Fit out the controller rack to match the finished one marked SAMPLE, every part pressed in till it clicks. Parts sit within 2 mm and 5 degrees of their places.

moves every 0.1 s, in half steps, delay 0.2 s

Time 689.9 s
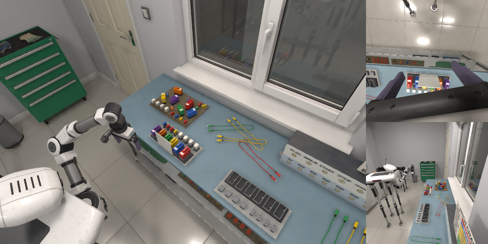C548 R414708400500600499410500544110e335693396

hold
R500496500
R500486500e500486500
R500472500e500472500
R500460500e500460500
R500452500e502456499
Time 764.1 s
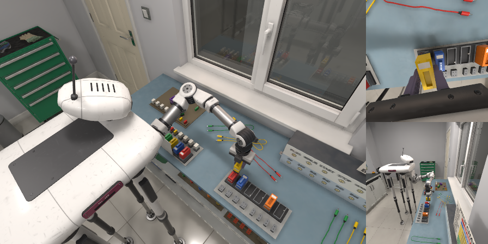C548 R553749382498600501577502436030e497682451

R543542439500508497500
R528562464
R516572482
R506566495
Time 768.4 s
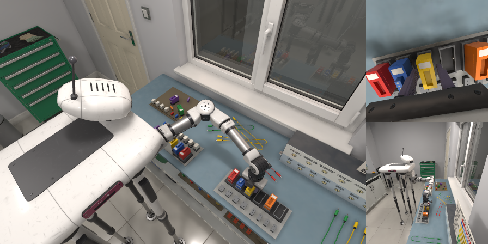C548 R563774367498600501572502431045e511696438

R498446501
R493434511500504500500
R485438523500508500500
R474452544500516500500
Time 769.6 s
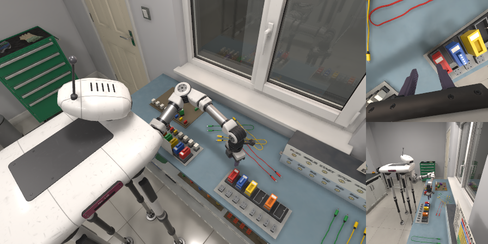C548 R540757404500600500532500405045e478688469

R430500619501544502500
R430500619500544500500
R428500618500544500500
R428500618501544502500
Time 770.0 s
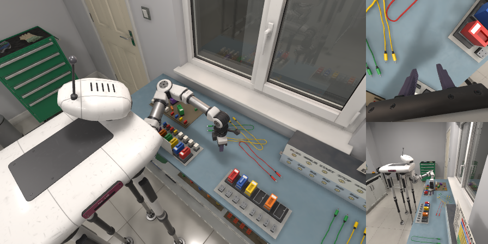C548 R525757429500600500501500400045e451690480

R428502618503546500500
R431502618503546500500
R431500618501544502500
R430498619501544502500e399526487
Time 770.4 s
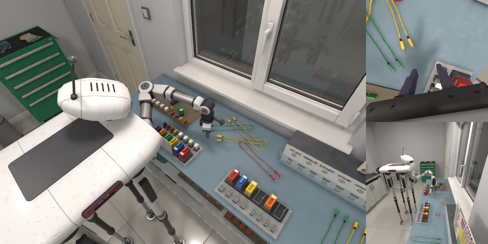C548 R510757453500600500470500405045e424694482

R430500619500544500500
R428500618500544500500
R428502618501544502500
R428506618501546502500
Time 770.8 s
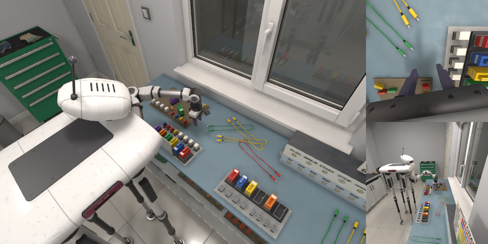C548 R495757477501600499442500419045e404699479

R431514618501546502500
R431524618503544500500
R433532614503542500500
R440534601501538502500
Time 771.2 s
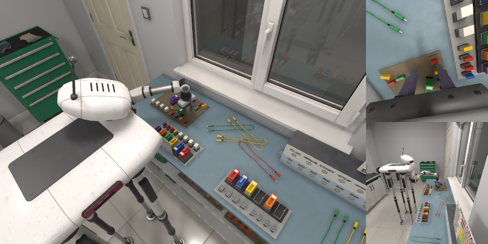C548 R480760502500600499419500441045e394703475

R450532585501532502500
R467526561503524500500
R478518539503514500500
R490510519501508502500
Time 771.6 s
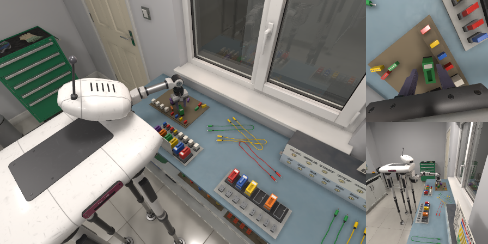C548 R469766519500600499408500461045e391707474

R496504508
R501502502
hold
hold
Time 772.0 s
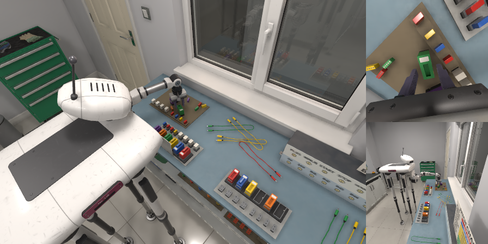C548 R468768522499600500407499464045e391708474

R501504502
R503508503
R503512503
R501518502
R501528502
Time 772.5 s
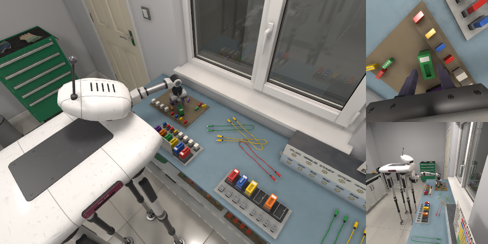C548 R468769522499600500407499464045e392708474

R500534500
R500532500
R498524501
R500514500
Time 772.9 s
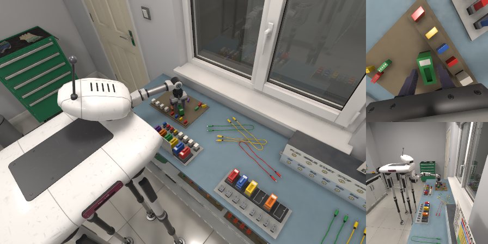C548 R468775522499600500407499464045e392711474

R500506500
R500502500
hold
hold
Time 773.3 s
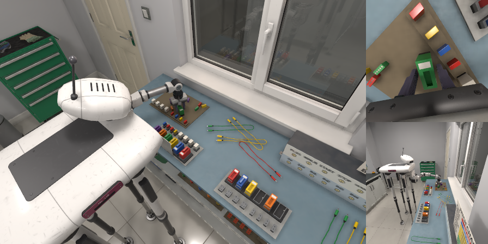C548 R468777522499600500407499464045e392712474

R500500500500500500460
R500500500500500500460
R500500500500500500460
R500500500500500500460
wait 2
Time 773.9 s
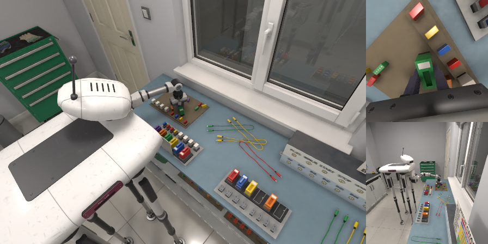C548 R468777522499600500407499464030e392712474

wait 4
R500494500
R500486500
R502464496
R505444491500496500500
R514424476500490500500
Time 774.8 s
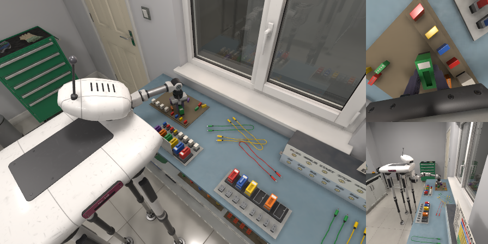C548 R468774522499600500407499464030e392711474

R527414457500486500500e502464499
R541416433500478500500
R554426412499470498500
R564446396499464498500
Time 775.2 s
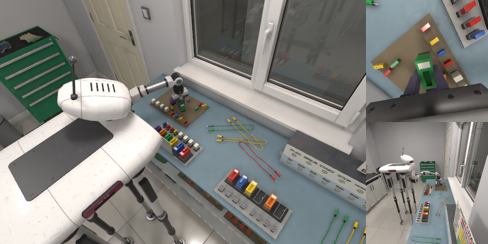C548 R473757514499600500411500455030e393703474

R571468388497462500500
R573486384497460500500
R573494384499458498500
R573498381499458498500
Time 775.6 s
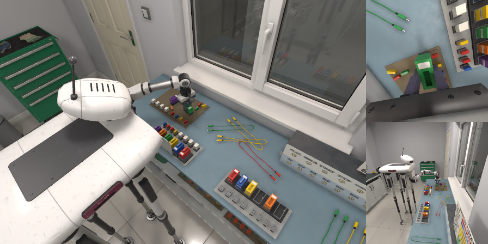C548 R488749492499600500426500433030e399696476

R573500381499460498500
R573502381497460500500
R574502382499458498500
R574500382499458498500
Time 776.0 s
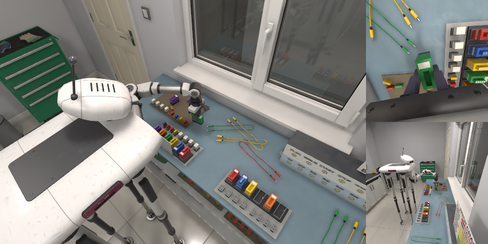C548 R503749468500600500449500414030e413691480

R572500382499458498500
R573500384497460500500
R573500384498460501500
R573498384500458500500
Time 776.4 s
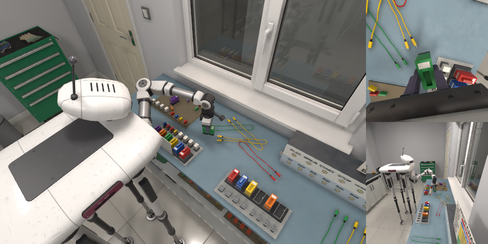C548 R518749444500600500476500403030e436685480

R573498384500458500500e626480467
R573498384499458498500e627512466
R573500384499458498500e626522459
R573500384499460498500e622510444
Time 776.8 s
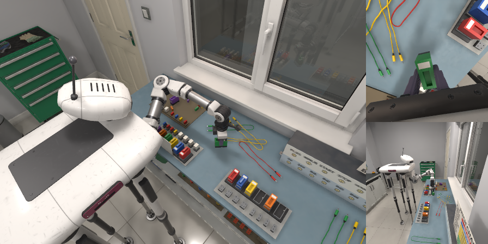C548 R534749420499600500506501400030e463682474

R572500382500460500500
R572498382500458500500
R573498384499458498500
R574498385499458498500
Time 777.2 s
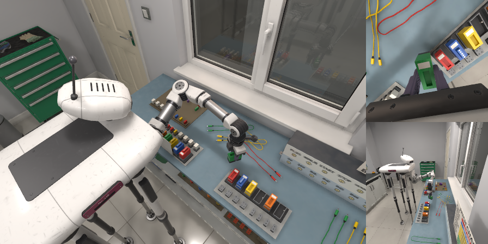C548 R549749395498600501534501406030e487682460

R574498385499460498500
R569502389502462499500
R563506400502464499500
R551524420499472498500
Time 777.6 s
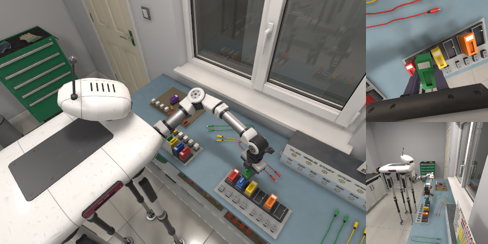C548 R564749372498600501560502420030e506682440

R538542443499480498500
R523562468499488498500
R513572484499492498500
R507564496
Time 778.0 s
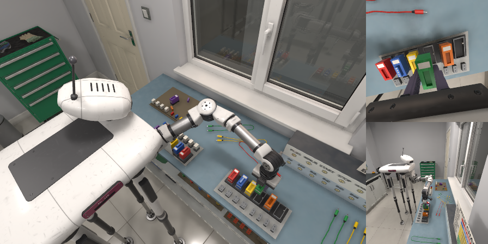C548 R572757359499600501571502430030e514687426

R503546500
R500526500
R498512501
R501504502
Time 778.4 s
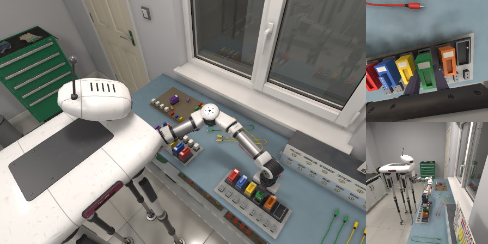C548 R573768358499600500573501431030e516692426

hold
R500500500
hold
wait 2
R500502500
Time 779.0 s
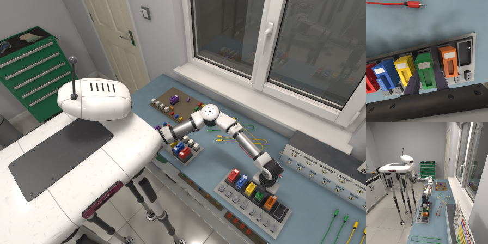C548 R573768358499600500573501431030e516692426

R499506498
R499510498501500502500
R499510498
R500510500
R500512500
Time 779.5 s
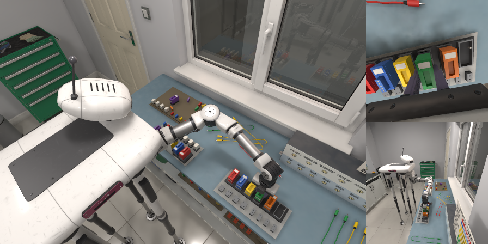C548 R573770358499600501573502431030e516693425

R500516500
R500520500
R500522500
R500526500
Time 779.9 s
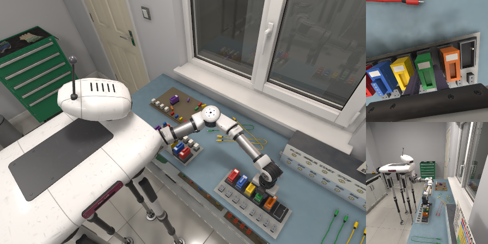C548 R573773358499600501573501431030e517695425

R498526501
R498526501500500500500
R498520501
R500518500
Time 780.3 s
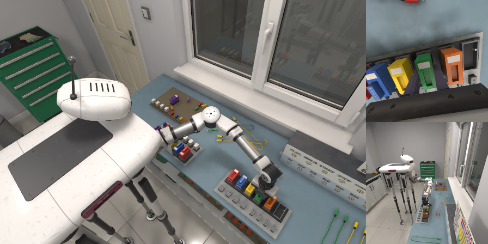C548 R573775358499600501573501431030e517696425

R500510500
R500500500
R498496501
hold
hold
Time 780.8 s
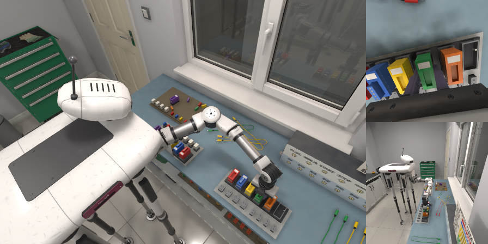C548 R573775358499600501573501431030e517696425

R500496500
hold
hold
R500496500500500500515
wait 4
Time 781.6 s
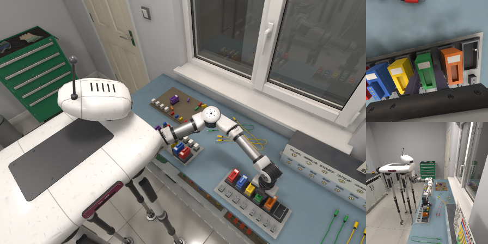C548 R573774358499600501573501431041e517695425

hold
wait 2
R500494500
R500486500
R498464501
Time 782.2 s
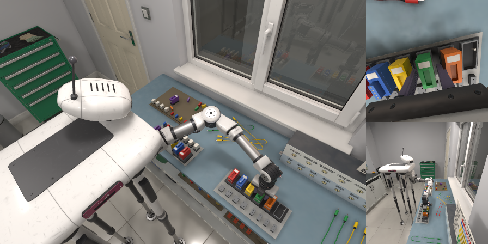C548 R573774358499600501573501431045e517695425

R497446503
R493434511
R486438524
R473454546500502500500
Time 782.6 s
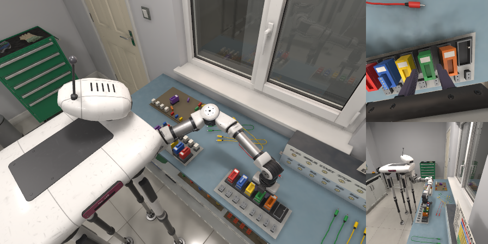C548 R572764359499600501573501431045e515690427

R459472567
R447488590e447486587
R438496607501502502500
R432502615
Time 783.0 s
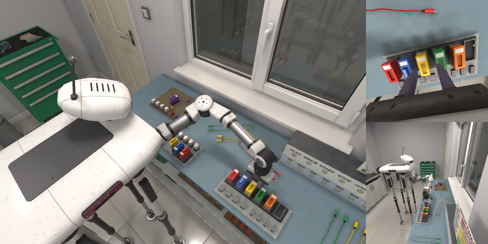C548 R564757372500600501572501431045e507684440

R428502618500502500500
R430500619500502500500
R429500622e395496583
R428502621501502502500e393530585
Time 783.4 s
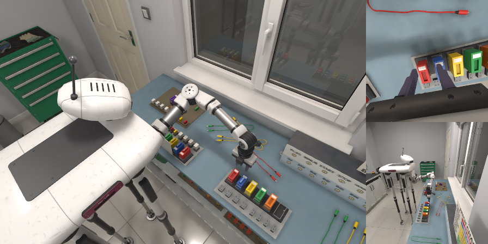C548 R550757396500600500571500430045e488681459

R430502619501504502500e387534577
R430500619
R429500622
R428500621501502502500
